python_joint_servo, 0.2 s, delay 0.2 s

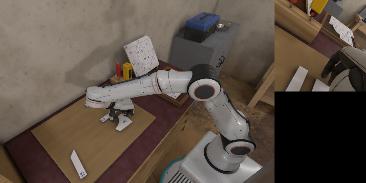R joints -38 32 82 -64 109 99, 568 246 23, 1 1 -100, 2 -100 -1, 29, tips 24 32 154, 23 101 157, 8 62 105, -14 57 94, -30 56 85. Torso joints 408. Base. Camera 80 575 744, 54 -50 -67, -68 -74 1
arm.servo_j([-0.663, 0.554, 1.440, -1.111, 1.895, 1.722])
arm.gripper.move(0.029)
arm.move_thumb(0.024, 0.032, 0.154)
arm.move_index(0.023, 0.101, 0.157)
arm.move_middle(0.008, 0.062, 0.105)
arm.move_ring(-0.014, 0.057, 0.094)
arm.move_little(-0.030, 0.056, 0.085)
torso.move(0.408)
base.move(0.000, 0.000, 0.000)

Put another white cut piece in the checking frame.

arm.servo_j([-0.659, 0.552, 1.442, -1.111, 1.891, 1.722])
arm.move_thumb(0.024, 0.032, 0.155)
arm.move_index(0.023, 0.101, 0.156)
arm.move_little(-0.030, 0.056, 0.084)
